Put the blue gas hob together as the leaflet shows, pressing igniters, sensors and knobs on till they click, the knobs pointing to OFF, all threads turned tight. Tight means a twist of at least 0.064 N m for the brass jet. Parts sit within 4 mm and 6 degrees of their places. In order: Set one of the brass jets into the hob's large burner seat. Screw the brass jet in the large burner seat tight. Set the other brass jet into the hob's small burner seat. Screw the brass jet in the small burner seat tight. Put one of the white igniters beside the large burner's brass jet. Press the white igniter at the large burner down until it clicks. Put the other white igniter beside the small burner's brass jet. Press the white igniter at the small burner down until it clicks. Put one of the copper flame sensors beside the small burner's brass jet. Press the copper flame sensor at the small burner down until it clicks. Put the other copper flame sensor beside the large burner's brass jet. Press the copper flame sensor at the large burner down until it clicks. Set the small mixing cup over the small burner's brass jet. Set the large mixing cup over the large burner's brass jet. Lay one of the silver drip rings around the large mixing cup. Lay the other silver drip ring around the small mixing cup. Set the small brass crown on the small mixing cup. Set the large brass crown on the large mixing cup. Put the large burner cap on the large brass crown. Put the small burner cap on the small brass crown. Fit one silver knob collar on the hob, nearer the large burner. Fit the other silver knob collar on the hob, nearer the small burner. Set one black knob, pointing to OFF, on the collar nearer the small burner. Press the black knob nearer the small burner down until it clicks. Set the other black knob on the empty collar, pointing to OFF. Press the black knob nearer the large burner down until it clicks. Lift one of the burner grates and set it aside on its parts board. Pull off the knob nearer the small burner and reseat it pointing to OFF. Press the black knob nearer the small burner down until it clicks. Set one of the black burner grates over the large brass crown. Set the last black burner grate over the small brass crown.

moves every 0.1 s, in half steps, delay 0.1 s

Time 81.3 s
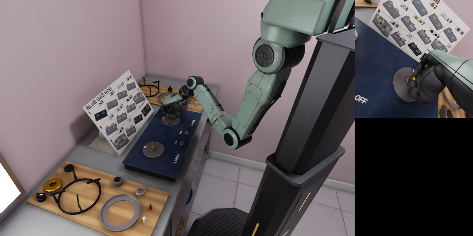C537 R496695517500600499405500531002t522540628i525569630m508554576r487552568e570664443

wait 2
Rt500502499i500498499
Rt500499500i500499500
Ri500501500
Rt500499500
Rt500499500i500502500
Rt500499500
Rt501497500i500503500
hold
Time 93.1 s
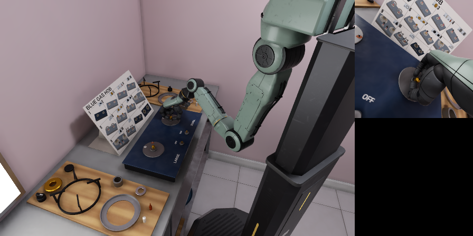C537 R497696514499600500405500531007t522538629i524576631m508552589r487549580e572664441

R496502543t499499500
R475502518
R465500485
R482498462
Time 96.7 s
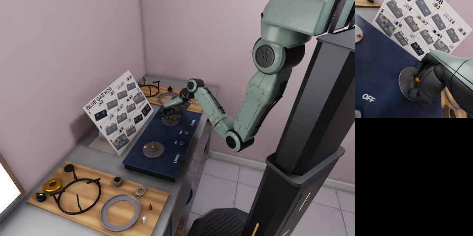C537 R498696514499600500405499530008t523538628i523578631m508552589r487549580e572664441

R496502543
R476500519
R466500487
R483500464t500499500
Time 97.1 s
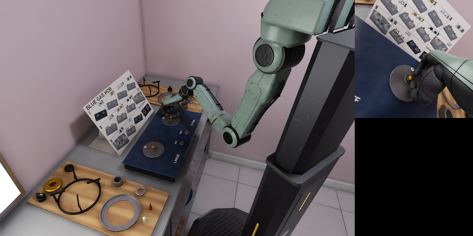C537 R494697519500600499405500531010t520535629i524575631m508552589r487549580e569663445

R504500457t503503499
R521500480
R533500510
R516502534
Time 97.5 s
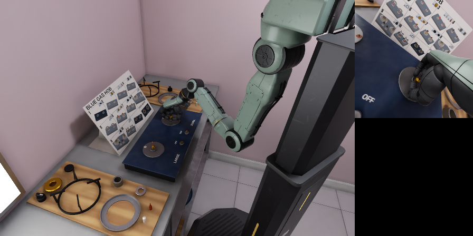C537 R498696514499600500405499530008t522538628i523578631m508552589r487549580e572664441

R496502543
R476500519
R466500487
R483500464
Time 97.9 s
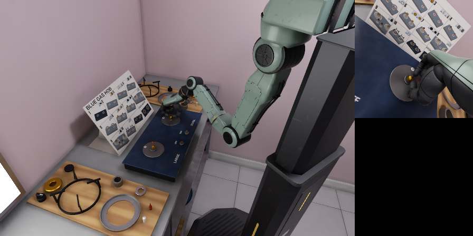C537 R495697519500600499405500531008t522537629i524575631m508552589r487549580e570663445

R506500456
R523500479t505504499
R531500511t501502500
R516502534t500501500
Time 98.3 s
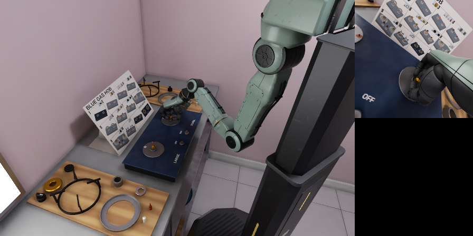C537 R498696514499600500405499530008t523538629i523578631m508552589r487549580e572664441

R496502543t499500500
R475500518
R465500485t500499500
R483500464
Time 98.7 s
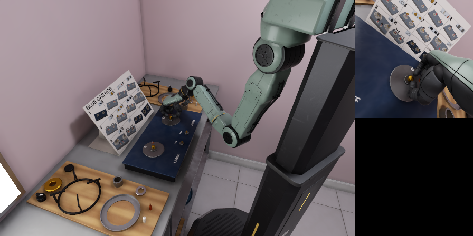C537 R494697519500600499405500531010t519535629i524575631m508552589r487549580e569663445

R507500458
R523500479t505504498
R531500511t502502499
R516502534t500501500
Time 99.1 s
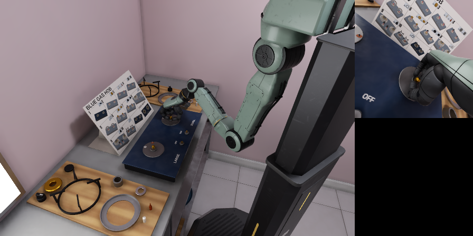C537 R497696514499600500405499531008t523538628i523576631m508552589r487549580e572664440

R495502541
R475500518
R466500487
R483498464
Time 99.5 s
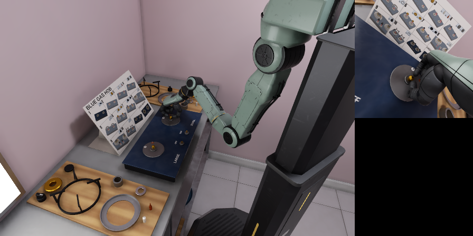C537 R494697519500600499405500531010t519535630i524575631m508552589r487549580e569663445

R504500457
R522502481t505504498
R532500512t501501499
R516500534
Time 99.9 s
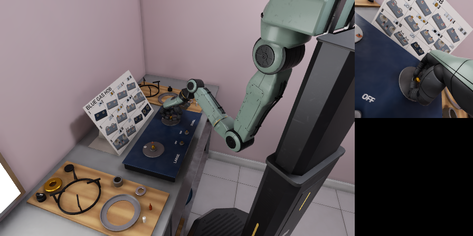C537 R498697515499600500405499531008t523538628i523577631m508552589r487549580e572664441

R498502542
R495500528
R498500508
hold
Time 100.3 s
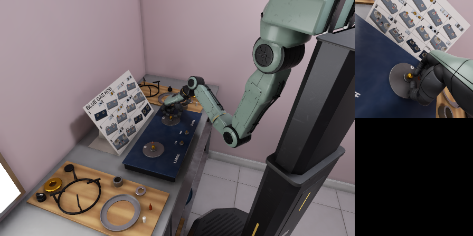C537 R497697521500600499405500531007t522538628i524575631m508552589r487549580e570663445

hold
R481500490
R465500478
R483500464
